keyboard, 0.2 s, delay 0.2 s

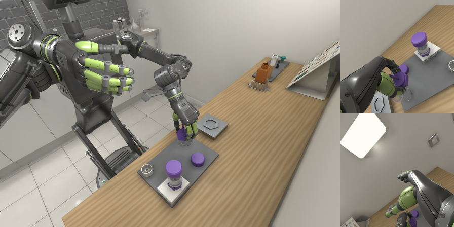R -107 138 350, 94 22 28, 26 11 -96, 96, tips 15 -12 123, 21 106 124, 4 106 125, -13 107 122, -28 104 102. L 22 470 442, -1 100 0, -66 -1 75, 42, tips 15 -14 125, 24 -71 125, 7 -71 125, -10 -41 57, -22 -41 52. Base. Camera 1452, -4 64 77, 100 7 0

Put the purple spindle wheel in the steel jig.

L> d31 f4 w31 q7 x15 ring 0 -1 -1
